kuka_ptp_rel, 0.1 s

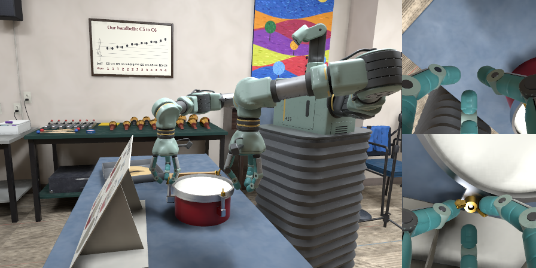R joints 85 13 -89 58 -128 106 132, 626 -92 129, 0 0 -100, 51 86 0, 24, tips 0 -19 146, 20 9 147, -17 10 147. L joints 108 39 -113 98 -106 92 2, 517 220 197, 0 0 -100, 90 -44 0, 21, tips 0 19 147, 16 -9 146, -17 -9 147. Torso joints 388. Base. Camera 961 793 462, -46 -87 -18, -88 47 2

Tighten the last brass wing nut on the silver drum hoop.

R: PTP_REL {A1 0.56, A2 -0.32, A3 -1.31, A4 -0.30, A5 1.59, A6 -0.86, A7 -10.54}
R: GRIP(7.1)
R: SET_index({index_x -1.6, index_y 0.7, index_z -0.5})
L: PTP_REL {A1 -0.02, A2 -0.02, A3 0.00, A4 -0.05, A5 0.01, A6 0.00, A7 -0.03}
